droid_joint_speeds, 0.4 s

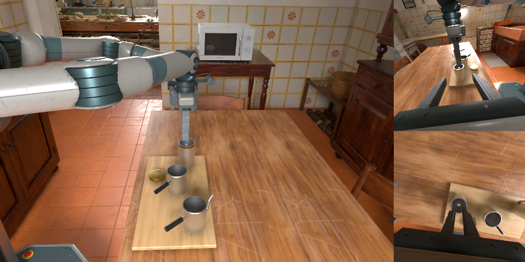R joints 94 -7 -98 55 -82 85 -122, 687 124 137, 0 0 -100, 7 -100 0, 19. L joints 78 55 -87 68 -26 72 -93, 683 293 171, 4 -91 -41, -100 -4 0, 80. Torso joints 723. Base. Camera 683 -717 614, 5 88 -48, 100 -4 2

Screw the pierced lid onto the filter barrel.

[0.07, 0.46, -0.01, 1.01, -0.05, -0.08, 0.50, 0.85, 0.00, 0.00, 0.00, -0.01, 0.00, 0.00, 0.00, 0.37, 0.000, 0.000, 0.000, 0.000]
